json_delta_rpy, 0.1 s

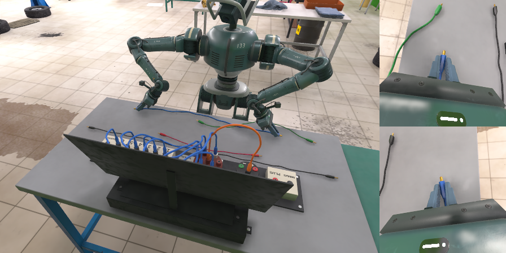R 355 -448 33, 14 -68 -72, -97 -22 1, 14. L 366 311 35, 7 68 -73, 100 -10 1, 14. Base. Camera 1279 110 779, -73 -20 -65, -27 96 1

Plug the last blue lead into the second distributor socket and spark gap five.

{"right": {"position": {"x": 3.1, "y": 1.2, "z": 16.3}, "rotation": {"roll": 2.2, "pitch": 0.4, "yaw": -2.0}, "grip": 0.00}, "left": {"position": {"x": 2.0, "y": -2.7, "z": 16.4}, "rotation": {"roll": -2.2, "pitch": 0.1, "yaw": 1.9}, "grip": 0.00}}
